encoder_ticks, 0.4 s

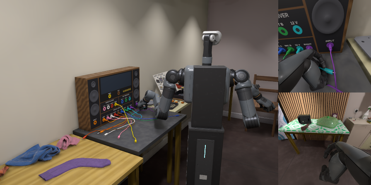R joints -26 13 9 137 -24 -104 124, 309 -497 136, 48 -24 -84, -61 -78 -13, 10, tips 17 28 107, 26 65 109, 6 44 75, -13 40 67. L joints -4 13 15 101 -10 -70 87, 494 512 24, 45 -14 -88, -5 -99 13, 0, tips 15 -33 107, 25 -54 109, 6 -45 63, -14 -42 56. Torso joints 702. Base. Camera -1494 157 702, 95 19 -25, 19 -98 -1
1756,2201,2152,3602,1779,865,3462,10,17,28,107,26,65,109,6,44,75,-13,40,67,1998,2195,2221,3202,1933,1250,3035,0,15,-33,107,25,-54,109,6,-45,63,-14,-42,56,702,0,0,2048

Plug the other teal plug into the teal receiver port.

1756,2201,2152,3600,1779,866,3463,10,18,27,108,26,65,109,6,44,75,-13,40,68,2007,2197,2198,3247,1862,1111,3221,0,18,-43,103,24,-46,104,6,-45,64,-13,-42,56,702,0,0,2048
